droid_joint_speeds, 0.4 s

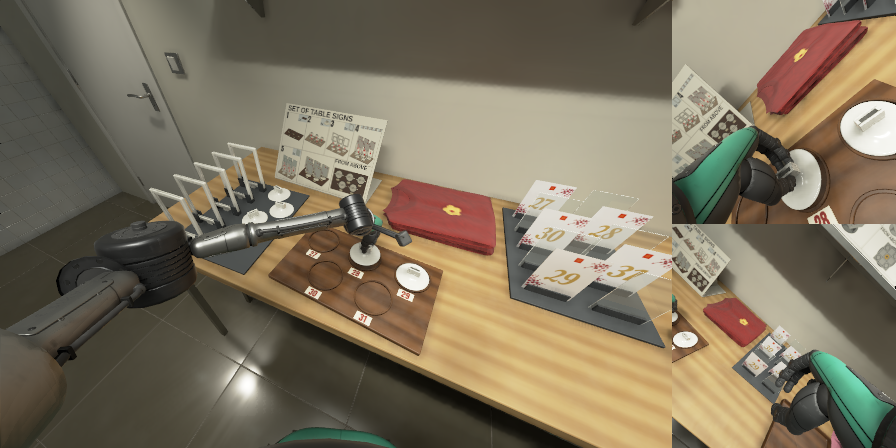R joints 100 121 -50 123 -77 95 -162, 239 -472 454, 1 0 -100, 98 -21 1, 22, tips 15 28 124, 24 65 125, 6 65 125, -10 40 66, -21 39 59. L joints 67 16 -85 78 37 -59 46, 551 -45 63, 3 9 -100, -91 42 1, 8, tips 15 -34 124, 24 -58 125, 6 -57 125, -11 -43 56, -22 -42 51. Torso joints 353. Base. Head 4 41. Camera 98 5 566, 73 6 -68, 8 -100 0

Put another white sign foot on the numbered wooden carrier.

[0.00, 0.00, -0.01, -0.01, 0.00, 0.00, -0.01, 0.77, 0.000, 0.000, 0.000, 0.000, 0.000, 0.000, 0.000, 0.000, 0.000, 0.000, 0.000, 0.000, 0.000, 0.000, 0.000, 0.00, -0.01, 0.00, -0.01, -0.01, 0.00, 0.00, 1.00, 0.000, 0.000, 0.000, 0.000, 0.000, 0.000, 0.000, 0.000, 0.000, 0.000, 0.000, 0.000, 0.000, 0.000, 0.000, 0.000, 0.000, 0.000, 0.000, 0.00, 0.00]
